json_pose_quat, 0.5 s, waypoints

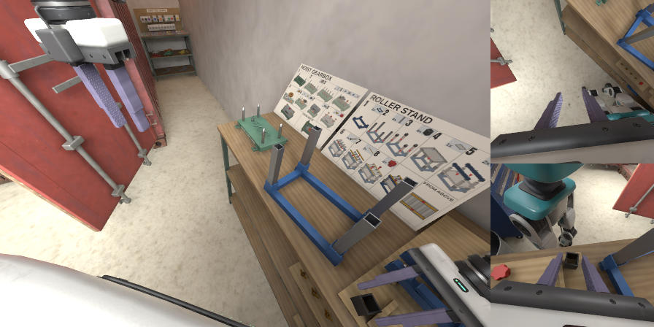R 257 -239 58, -26 59 -76, 92 40 -1, 48. L 380 340 339, 0 0 -100, 0 -100 0, 50. Base. Head 15 45. Camera 148 21 525, 68 19 -71, 27 -96 0
{"right": {"position": [0.257, -0.239, 0.058], "rotation": [0.289, -0.515, -0.786, -0.185], "gripper": 0.048}, "left": {"position": [0.380, 0.340, 0.339], "rotation": [0.002, 1.000, 0.000, 0.001], "gripper": 0.050}, "base": [0.000, 0.000, 0.000], "head": [0.270, 0.790]}

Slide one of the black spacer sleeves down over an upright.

{"right": {"position": [0.257, -0.239, 0.051], "rotation": [0.286, -0.517, -0.784, -0.188], "gripper": 0.008}}
